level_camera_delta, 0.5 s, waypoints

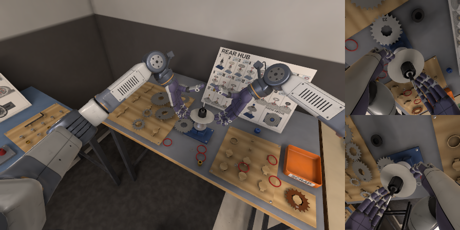R 157 406 458, -98 20 6, 20 98 8, 96, tips 15 -36 107, 21 129 107, 5 127 111, -13 131 104, -30 124 85. L 98 405 471, 92 25 -31, 21 -96 -17, 96, tips 15 36 106, 19 -128 108, 7 -128 109, -13 -131 104, -30 -124 85. Base. Head 13 45. Camera 596, 0 71 70, 100 0 0

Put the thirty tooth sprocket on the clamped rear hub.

R540471492500500501500t500500500i500500500m499503498r500500500l500501499 L460471508500500499500t499500501i502498499m497498499r500500500l500499499 B500500500
